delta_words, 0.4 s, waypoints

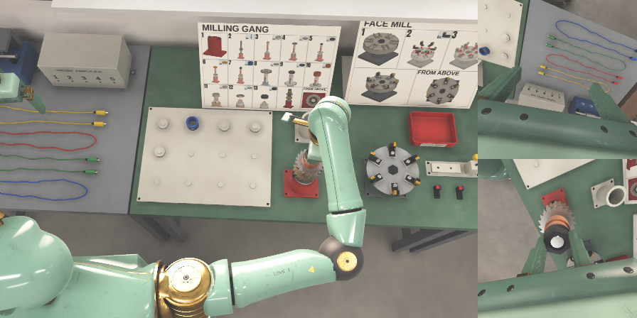R 179 1025 386, 0 100 1, 18 -1 98, 36. L -531 887 444, 0 100 0, -100 0 -5, 110. Base. Camera 1301, -1 94 34, 100 1 0

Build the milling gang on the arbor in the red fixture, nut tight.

R up 1 tipaway 1 open 17 L right 0 B500500500
